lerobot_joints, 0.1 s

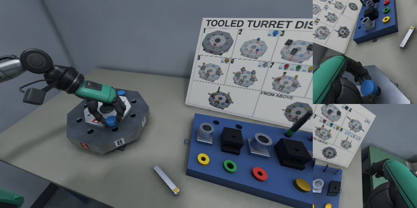R joints 140 87 -80 118 85 -112 48, 372 -401 307, 0 1 -100, 90 -43 0, 96, tips 15 -12 123, 21 106 124, 4 106 125, -13 107 122, -28 104 102. L joints 63 97 -49 129 115 -59 -32, 383 261 82, 0 0 -100, -49 87 0, 26, tips 15 -24 124, 24 -65 126, 6 -65 125, -10 -42 56, -22 -42 51. Torso joints 218. Base. Head 17 32. Camera 154 26 382, 72 25 -65, 29 -96 -5
{"right_j1.pos": 139.7, "right_j2.pos": 87.4, "right_j3.pos": -80.1, "right_j4.pos": 117.9, "right_j5.pos": 84.9, "right_j6.pos": -111.6, "right_j7.pos": 48.2, "right_grip.pos": 100, "right_thumb_x.pos": 14.9, "right_thumb_y.pos": -12.0, "right_thumb_z.pos": 123.1, "right_index_x.pos": 21.1, "right_index_y.pos": 105.6, "right_index_z.pos": 124.2, "right_middle_x.pos": 4.0, "right_middle_y.pos": 106.3, "right_middle_z.pos": 125.3, "right_ring_x.pos": -12.5, "right_ring_y.pos": 106.7, "right_ring_z.pos": 121.6, "right_little_x.pos": -28.1, "right_little_y.pos": 104.4, "right_little_z.pos": 102.2, "left_j1.pos": 63.3, "left_j2.pos": 97.2, "left_j3.pos": -49.0, "left_j4.pos": 128.7, "left_j5.pos": 115.5, "left_j6.pos": -59.4, "left_j7.pos": -32.2, "left_grip.pos": 27, "left_thumb_x.pos": 14.9, "left_thumb_y.pos": -24.5, "left_thumb_z.pos": 124.1, "left_index_x.pos": 23.7, "left_index_y.pos": -65.0, "left_index_z.pos": 125.6, "left_middle_x.pos": 6.0, "left_middle_y.pos": -65.2, "left_middle_z.pos": 125.3, "left_ring_x.pos": -9.8, "left_ring_y.pos": -42.4, "left_ring_z.pos": 56.1, "left_little_x.pos": -21.9, "left_little_y.pos": -41.5, "left_little_z.pos": 51.4, "t1.pos": 217.8, "forward.pos": 0.0, "left.pos": 0.0, "turn_left.pos": 0.0, "pan.pos": 17.2, "tilt.pos": 31.8}

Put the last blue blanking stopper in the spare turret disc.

{"right_j1.pos": 139.7, "right_j2.pos": 87.5, "right_j3.pos": -80.1, "right_j4.pos": 117.9, "right_j5.pos": 84.9, "right_j6.pos": -111.6, "right_j7.pos": 48.2, "right_grip.pos": 100, "right_thumb_x.pos": 14.9, "right_thumb_y.pos": -12.0, "right_thumb_z.pos": 123.1, "right_index_x.pos": 21.1, "right_index_y.pos": 105.6, "right_index_z.pos": 124.3, "right_middle_x.pos": 3.9, "right_middle_y.pos": 106.3, "right_middle_z.pos": 125.3, "right_ring_x.pos": -12.6, "right_ring_y.pos": 106.7, "right_ring_z.pos": 121.6, "right_little_x.pos": -28.1, "right_little_y.pos": 104.3, "right_little_z.pos": 102.2, "left_j1.pos": 62.7, "left_j2.pos": 97.1, "left_j3.pos": -49.5, "left_j4.pos": 128.8, "left_j5.pos": 114.8, "left_j6.pos": -58.4, "left_j7.pos": -32.4, "left_grip.pos": 11, "left_thumb_x.pos": 16.2, "left_thumb_y.pos": -41.8, "left_thumb_z.pos": 119.3, "left_index_x.pos": 22.8, "left_index_y.pos": -56.1, "left_index_z.pos": 123.4, "left_middle_x.pos": 5.8, "left_middle_y.pos": -56.7, "left_middle_z.pos": 122.3, "left_ring_x.pos": -9.9, "left_ring_y.pos": -42.6, "left_ring_z.pos": 55.8, "left_little_x.pos": -21.2, "left_little_y.pos": -40.7, "left_little_z.pos": 52.1, "t1.pos": 217.8, "forward.pos": 0.0, "left.pos": 0.0, "turn_left.pos": 0.0, "pan.pos": 17.1, "tilt.pos": 31.8}
